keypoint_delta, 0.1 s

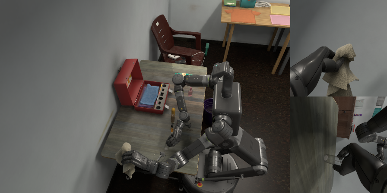R 114 1467 984, -77 61 -17, 20 -3 -98, 25, tips 18 27 124, 16 68 125, 4 66 125, -12 59 121, -27 62 109. L -155 1157 679, -84 51 17, 45 84 -30, 0, tips 36 -56 116, 17 -62 126, 5 -47 121, -12 -50 122, -27 -52 109. Base. Camera 2257, -3 71 71, 100 4 0

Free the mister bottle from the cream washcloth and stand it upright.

R500500500503499485497499514t500538483i503473490m502489496r500500500l501500500 L503501494498499496498499496t486479487i503529488m500504498r500500500
